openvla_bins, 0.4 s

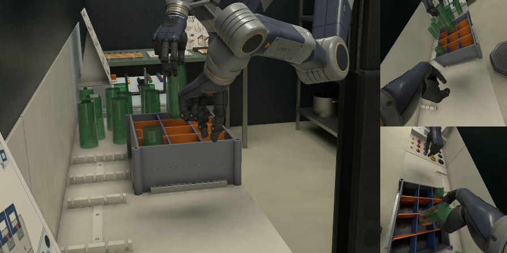R -37 -149 1310, 4 96 28, -34 28 -90, 42, tips 15 18 124, 24 75 125, 6 76 125, -10 43 56, -22 42 51. L 37 13 986, 3 96 28, 57 21 -80, 5, tips 15 -32 124, 16 -61 125, 6 -43 74, -10 -40 66, -21 -39 60. Base. Camera 475, -3 -96 -27

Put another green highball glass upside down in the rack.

138 148 58 128 128 128 71 128 128 128 128 128 128 128 128 128 128 128 128 128 128 128 128 128 128 128 128 128 14 128 128 128 128 128 128 128 128 128 128 128 128 128 128 128 128 128 128
